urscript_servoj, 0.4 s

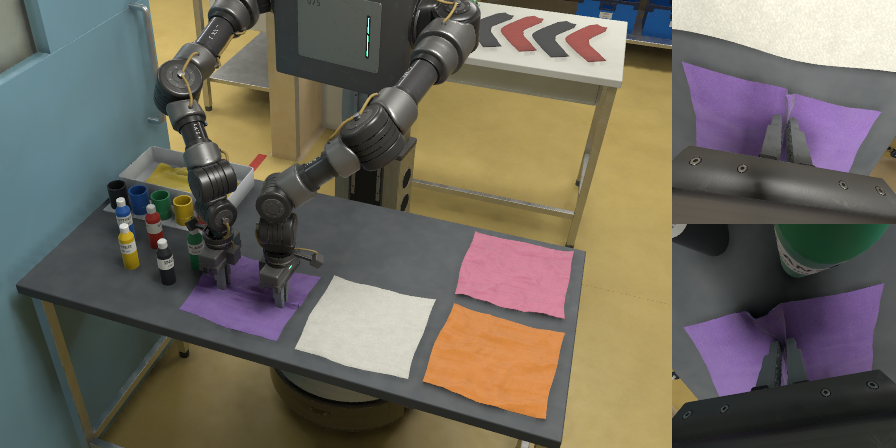R joints 75 1 -118 61 -58 0 58, 546 -78 13, 0 0 -100, -100 -9 0, 9. L joints 77 0 -125 66 -53 2 75, 534 74 13, 0 0 -100, 100 9 0, 9. Torso joints 869. Base. Camera 1536 729 1142, -71 -37 -61, -47 88 1
servoj([1.3053, 0.0188, -2.0615, 1.0587, -1.0145, -0.0039, 1.0189]) # right
rq_move(234) # right
servoj([1.3524, 0.0045, -2.1747, 1.1475, -0.9320, 0.0326, 1.3080]) # left
rq_move(235) # left
set_torso([0.869])
set_base([0.000, 0.000, 0.0000])

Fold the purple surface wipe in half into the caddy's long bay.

servoj([1.2996, 0.0151, -2.0657, 1.0433, -1.0092, 0.0007, 1.0088]) # right
rq_move(246) # right
servoj([1.3452, 0.0015, -2.1785, 1.1335, -0.9272, 0.0350, 1.3007]) # left
rq_move(247) # left
set_base([0.000, 0.000, 0.0002])
